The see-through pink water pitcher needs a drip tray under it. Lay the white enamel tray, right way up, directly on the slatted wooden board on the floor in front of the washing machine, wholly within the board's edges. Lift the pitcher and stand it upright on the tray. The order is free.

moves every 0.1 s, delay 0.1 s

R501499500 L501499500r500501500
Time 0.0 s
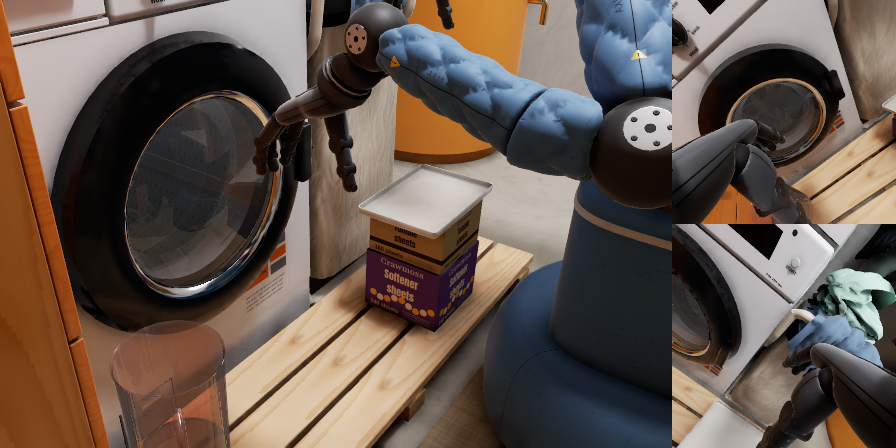C530 R533559526500600500419500559096t517487622i529606624m506607625r482607621e574497586 L492591444500600500581500441096t517513622i529394624m506393625r482393621e566555375

R504503506 L503501506t500495502i499506501m500506500r501506500
R508510516 L507504516499500499500t500489502i499511501m500512500r501512500
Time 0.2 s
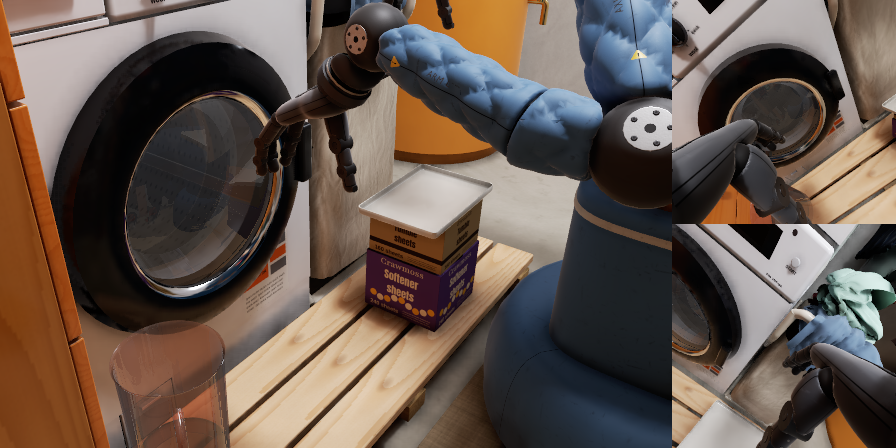C530 R533559526500600500419500559096t517487622i529606624m506607625r482607621e574497586 L492592444500600500581500441096t517512622i529394624m506393625r482394621e566555375

R513516526 L511508528498500498500i499511501m500512500r501512500
R518519532 L513512536497500497500t500489500i499512500m500512500r501512500
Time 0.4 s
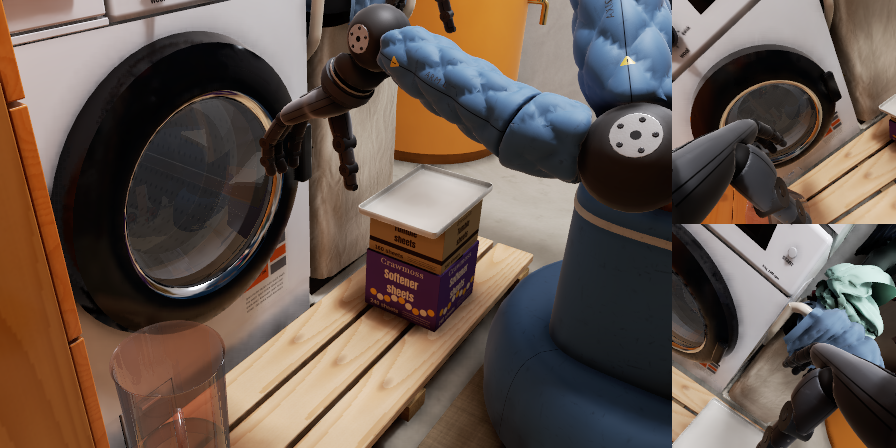C530 R535562531500600500419500559096t517487622i529606624m506607625r482607621e576498589 L494593449501600499581498441086t517505624i528403625m506402625r483402621e564556377

R521520536 L515513541497500497500t500490500i499512500m500512500r501512500
R523520537 L517514543498500497500t500490500i499511500m500512500r501512500
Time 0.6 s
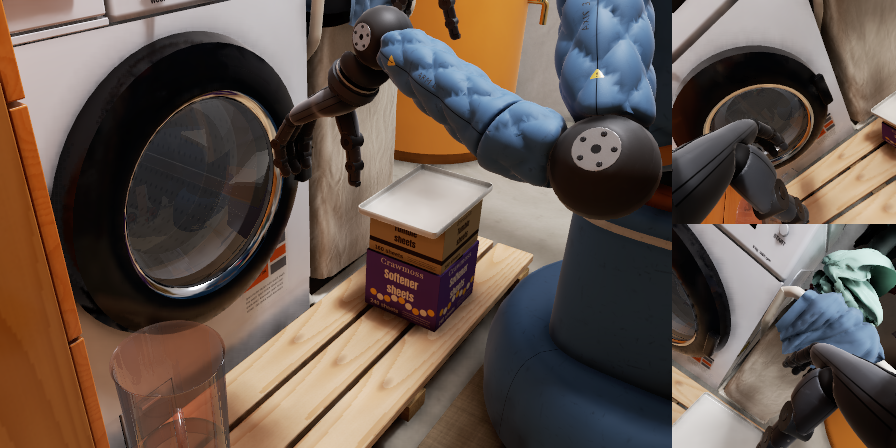C530 R539567539500600500419500559096t517487622i529606623m506607625r482607621e581500595 L497597457504600496581495441072t517499624i527410625m506409625r484410621e560560381

R526518537 L518515545498500496500t500489500i499511500m500512500r501512500
R527517537 L518516547498501496500t500490500i499512500m500512500r501512500
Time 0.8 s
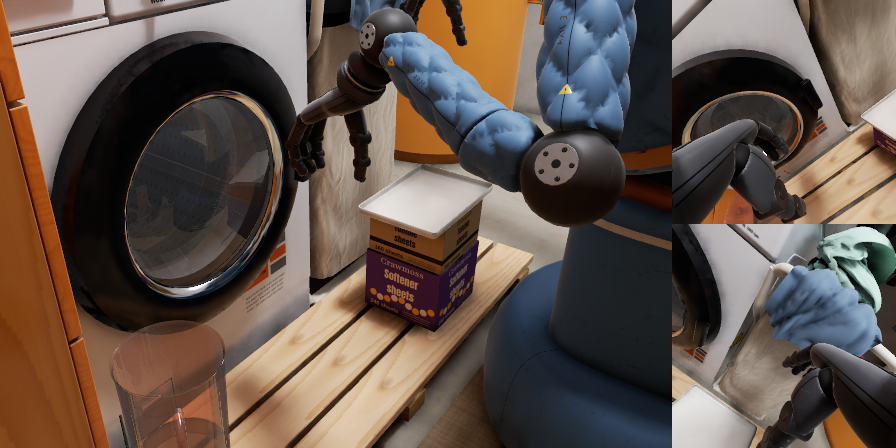C530 R544571547500600500419500559096t517487622i529606623m506607625r482607621e588502602 L500600467507600495581492442059t517493624i527418625m506417625r484418621e556566387

R528516536 L517516547497501496500t500491500i499512500m500512500r501512500
R528515536 L517516546497500496500t500491500i499506500m500505500r500505500
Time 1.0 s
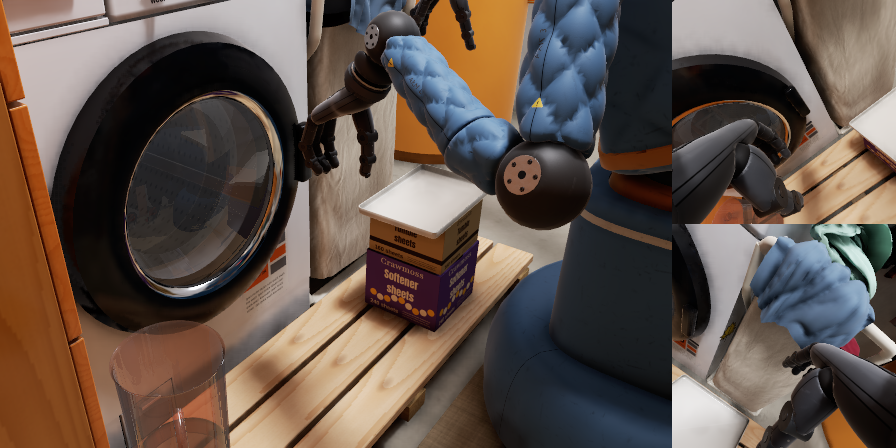C530 R550575556500600500419500559096t517487622i529606623m506607625r482607621e597504609 L504604478510599493580488441044t517486624i526425625m506425625r485425621e553572396

R529515536 L518516545498500496500t500490500i500504500m500505500r500504500
R530514536 L518516546498500496500t500497499i500505499
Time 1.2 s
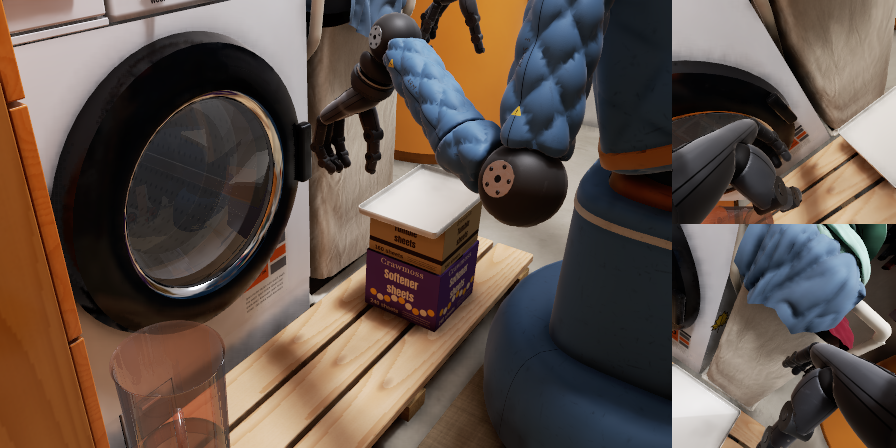C530 R556579564500600500419500559096t517487622i529606623m506607625r482607621e607505614 L508608488513599490580484442035t517481624i526430625m506429625r485429621e551577407

R530513535e555501514 L518516546498500496500t501488497i499510498m500507499
R530512535e561506510 L517516545497501496500t500498500i500501500m500501500
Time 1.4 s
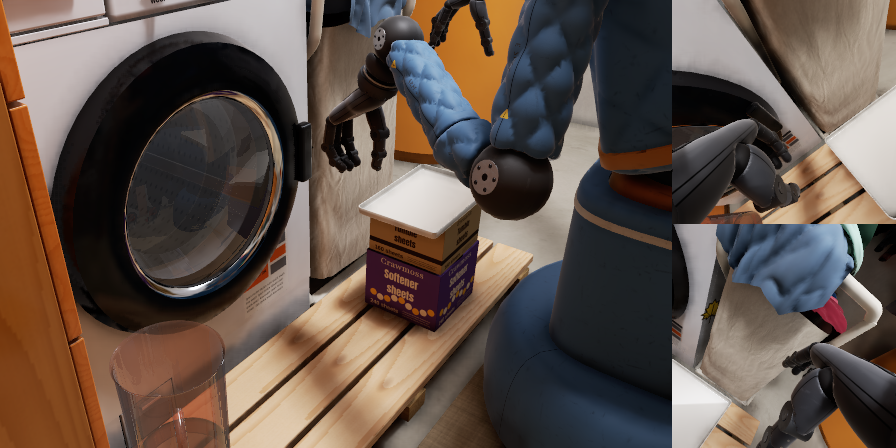C530 R563582572500600500419500559096t517487622i529606623m506607625r482607621e619506619 L512612499516598488579480442028t517477623i525433624m506431625r485431621e551581417

R531512535e568513504 L517516545497501496500t500490498i500503499m500502499
R532513535e570514498 L517516546498500496500t499503501i500495501m500498500e489501540
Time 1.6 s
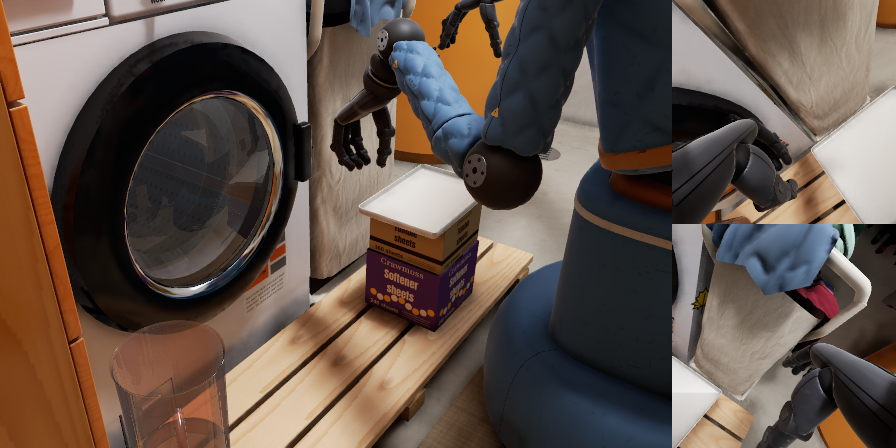C530 R569585580500600500419500559096t517487622i529606623m506607625r482607621e633507621 L515616509519597485578476442022t517473623i525436624m506433624r485431621e551584428

R530510532e563510492 L517515546498500497500e476495536
R525508528e551506489 L516516545498500497500e473492536
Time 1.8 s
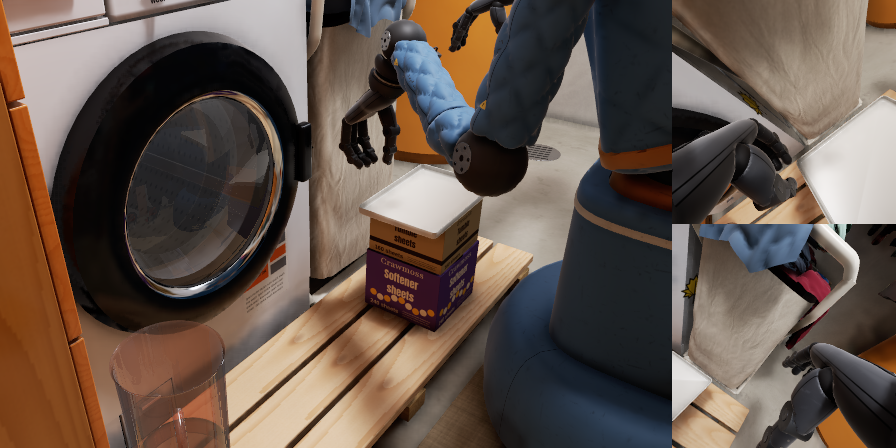C530 R576588588500600500419500559096t517487622i529606623m506607625r482607621e649510621 L519619519522596483577472443021t517472623i525434624m506433624r485431621e549584437

R520506522 L515517543498500496500e477490537
R516504516 L514519540498500496500e490492539
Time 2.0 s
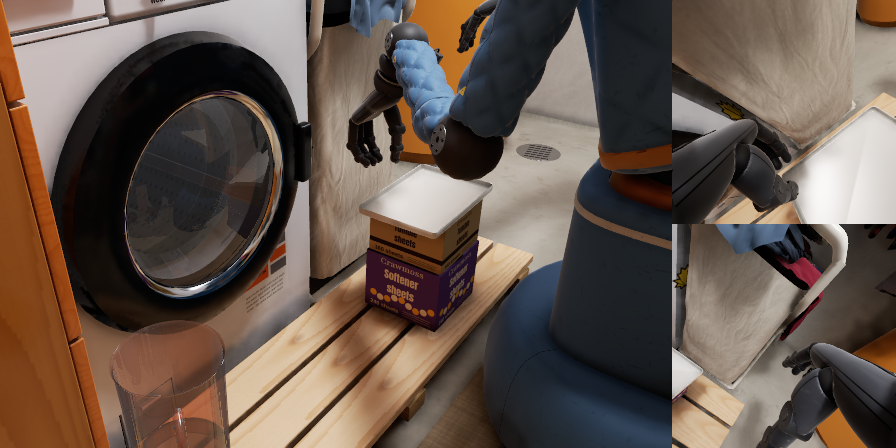C530 R581590594500600500419500559096t517487622i529606623m506607625r482607621e662512618 L523623529524595481576469443026t517475623i525432625m506432624r485431621e543582445

R510502509 L511519534499500497500e502494535
R504500503 L509518527
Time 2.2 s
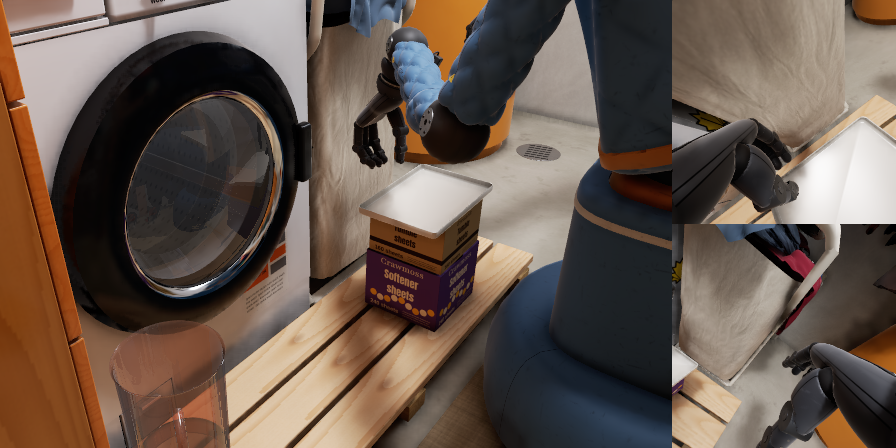C530 R584591597500600500419500559096t517487622i529606623m506607625r482607621e668511616 L526628538527594479575466444026t517475623i525432625m506432624r485431621e540580454

L506516519
L504513513
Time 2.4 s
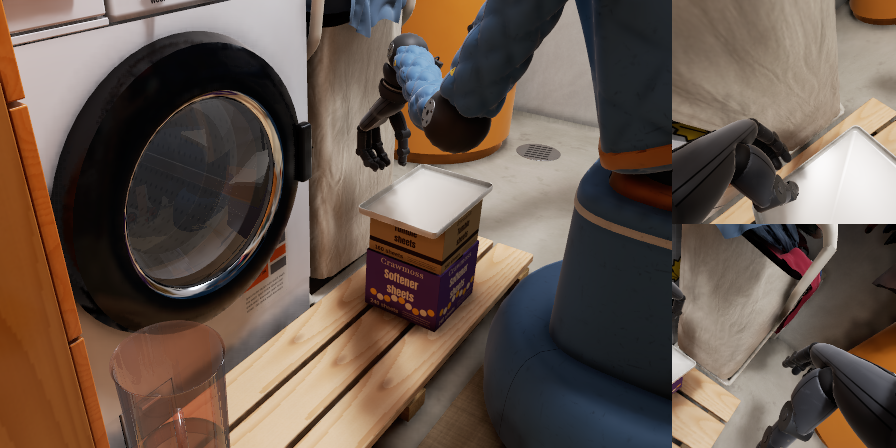C530 R585591597500600500419500559096t517487622i529606623m506607625r482607621e670511616 L528632544528594479575465444026t517475623i525432625m506432624r485431621e541579460

L501507507
L500501502
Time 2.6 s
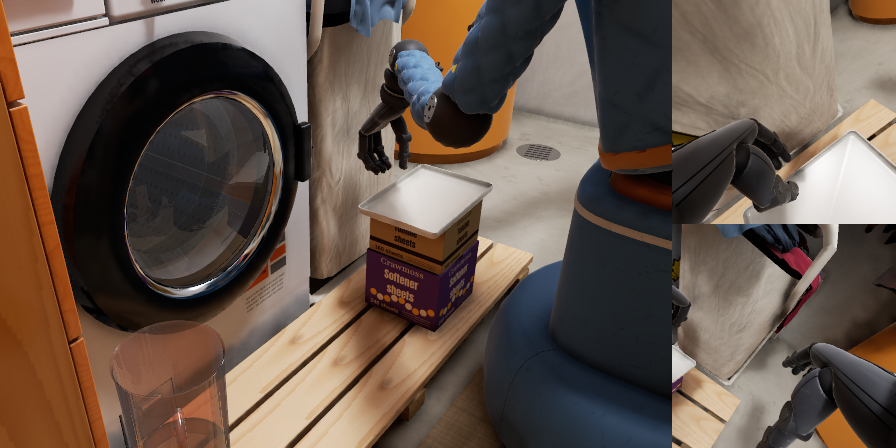C530 R585591597500600500419500559096t517487622i529606623m506607625r482607621e670511616 L528635546528594479575465444026t517475623i525432625m506432624r485431621e543579463

L500499500
hold
hold
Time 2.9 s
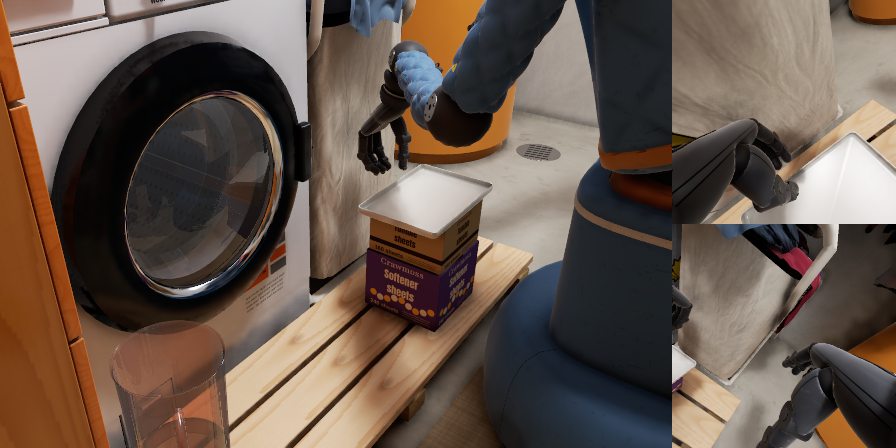C530 R585591597500600500419500559096t517487622i529606623m506607625r482607621e669511616 L528635547528594479575466444026t517475623i525432625m506432624r485431621e543578464

hold
R500498499
R500497499 L500497498
hold
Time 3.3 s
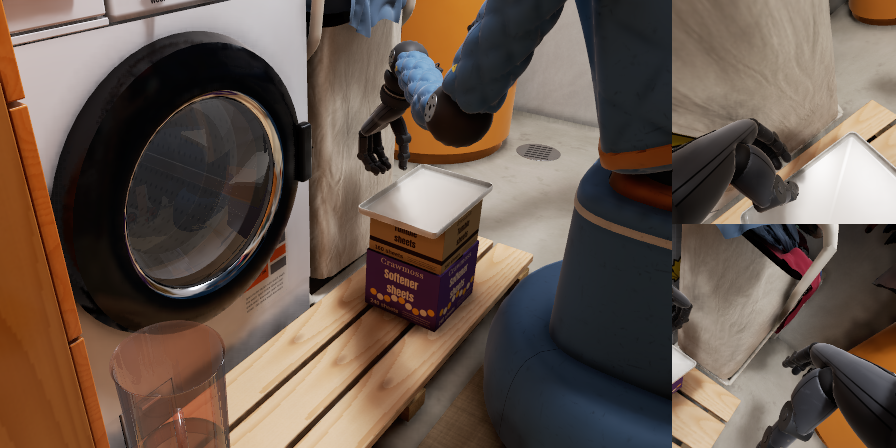C530 R585591597500600500419500559096t517487622i529606623m506607625r482607621e669511616 L528635547528594479575466444026t517475623i525432625m506432624r485431621e543578464

hold
hold
R499500500e502510499 L500502500e510504503
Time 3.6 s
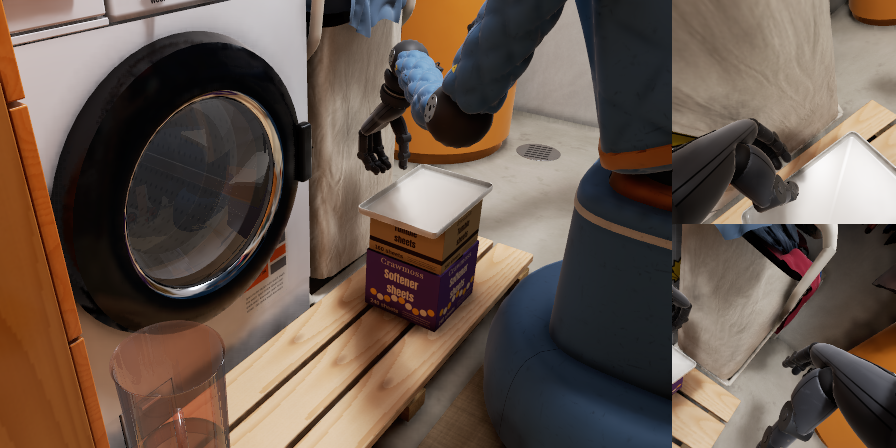C530 R585591597500600500419500559096t517487622i529606623m506607625r482607621e670511616 L528635546528594479575466444026t517475623i525432625m506432624r485431621e543579464

R496502502502499501500e506523497 L501507500e525513506
R494502504e507527496 L501509499e533517508
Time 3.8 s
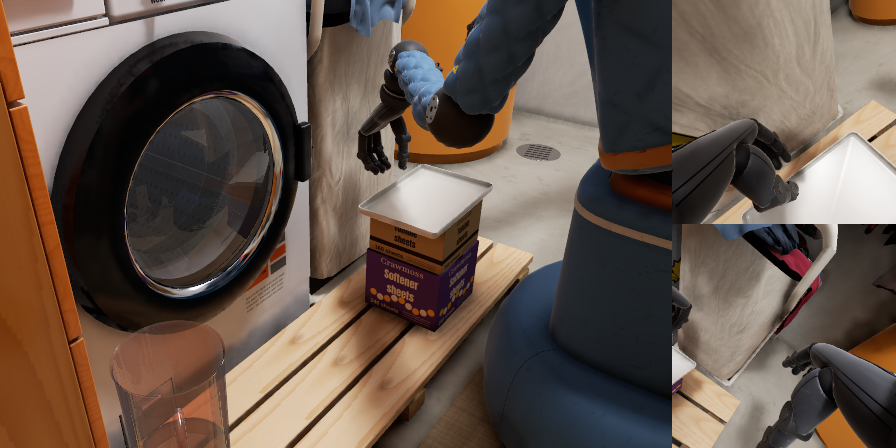C530 R584591597500600500419500559096t517487622i529606623m506607625r482607621e670513615 L528635547527594479575466444026t517475623i525432625m506432624r485431621e545579464

R492495505502500503500e507524495 L500505499e532512510
R503502497500501501500e508518494 Le522503508
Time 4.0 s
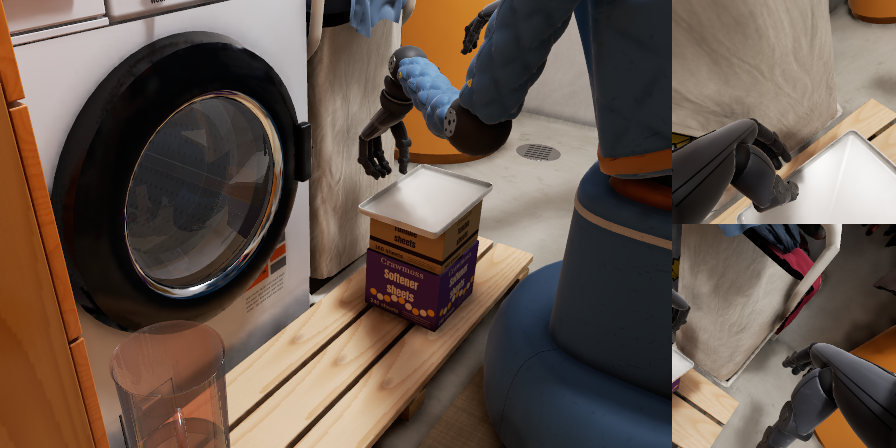C530 R583592598499600501419499558096t517487622i529606623m506607625r482607621e672519615 L528638546528594479575465444026t517475623i525432625m506432624r485431621e552583466

R510509492498501498500e505511495
R506505495
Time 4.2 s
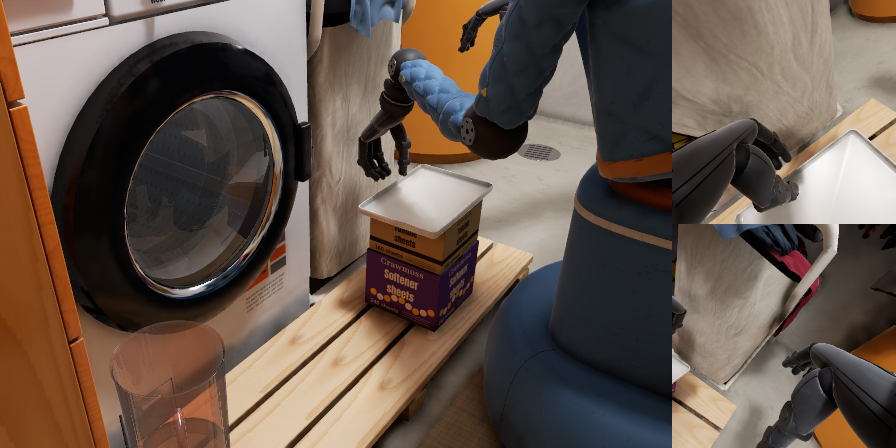C530 R583592598499600501419498559096t517487622i529606623m506607625r482607621e674522613 L528638546528594479575465444026t517475623i525432625m506432624r485431621e557584467

hold
L499499499
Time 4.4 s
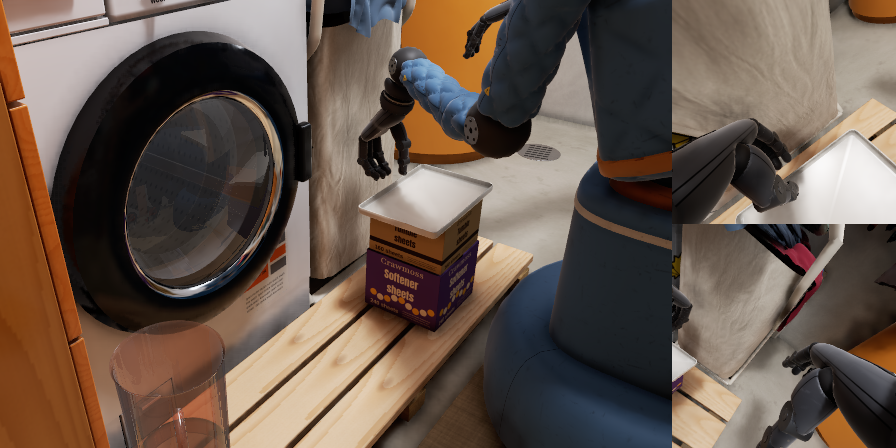C530 R585594597500600500419500559096t517487622i529606623m506607625r482607621e675523613 L528638546528594479575466444026t517475623i525432625m506432624r485431621e558584467

R500499499 L500500499
L500502499
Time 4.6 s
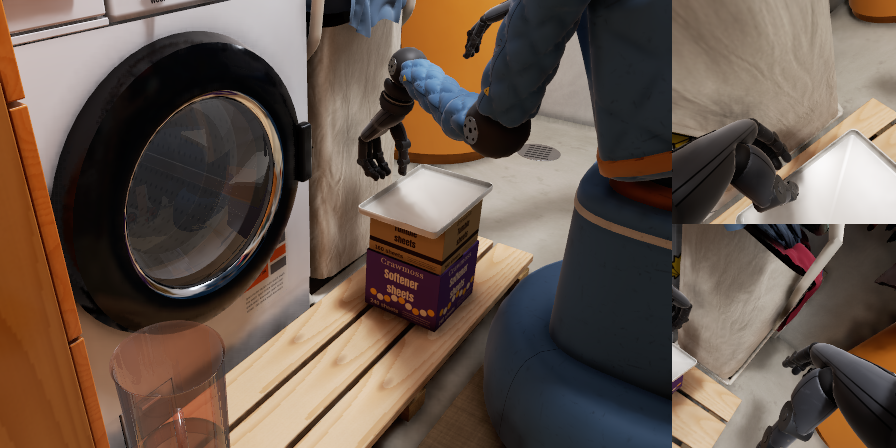C530 R585594597500600500419500559096t517487622i529606623m506607625r482607621e675523613 L528638546527594479575466444026t517475623i525432625m506432624r485431621e558584467

L500503500e493500499
L500503500e490500498
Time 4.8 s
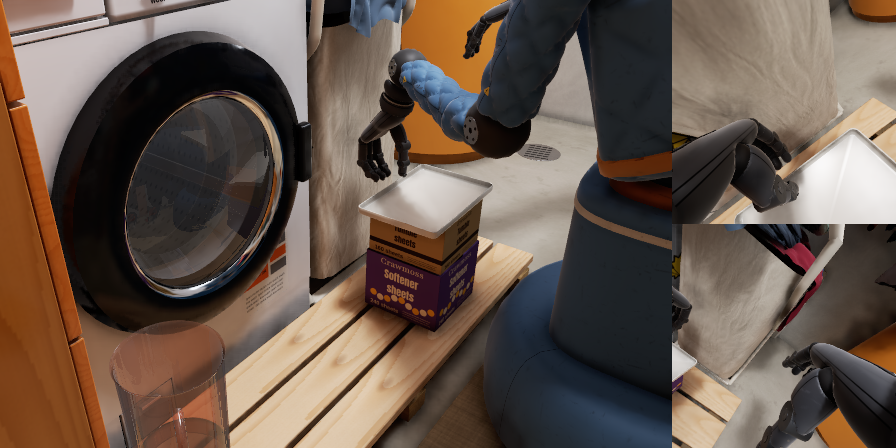C530 R585594597500600500419500559096t517487622i529606623m506607625r482607621e675523613 L528639546528594479575466444026t517475623i525432625m506432624r485431621e558584467

L500504499e491500498
L500503500501499500500e492499499
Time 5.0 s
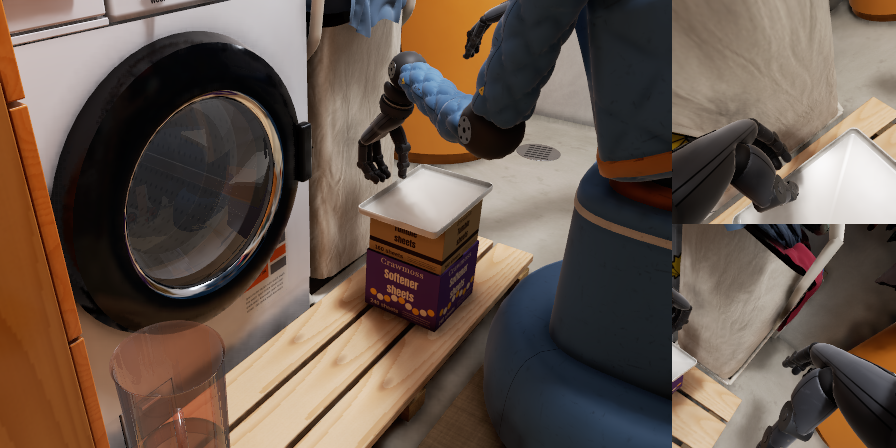C530 R585594597500600500419500559096t517487622i529606623m506607625r482607621e675523613 L528640546527594479575466444026t517475623i525432625m506432624r485431621e556584467

L500503500e492499499
L500504500e493499500
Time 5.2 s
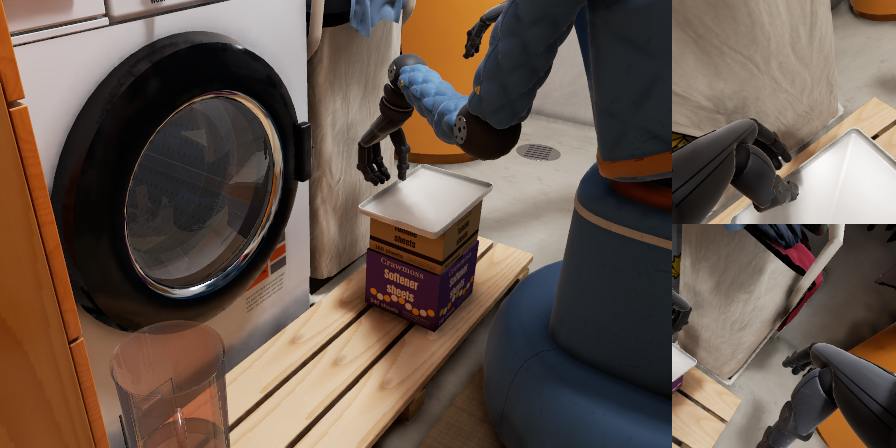C530 R585594597500600500419500559096t517487622i529606623m506607625r482607621e675523613 L528641547528594480576466444026t517475623i525432625m506432624r485431621e554584466

L500505499e493499500
L500504499e492498500
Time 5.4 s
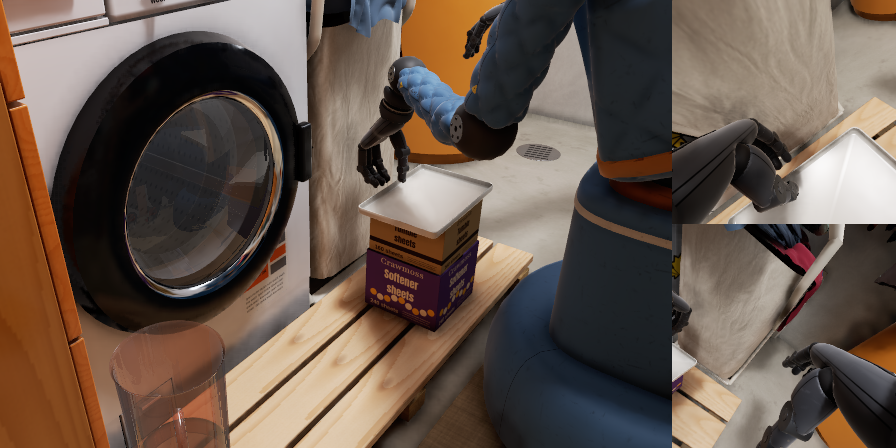C530 R585594597500600500419500559096t517487622i529606623m506607625r482607621e675523613 L528642547528594480576466444026t517475623i525432625m506432624r485431621e553584466

L500504499e492498500
L501504499e493499501
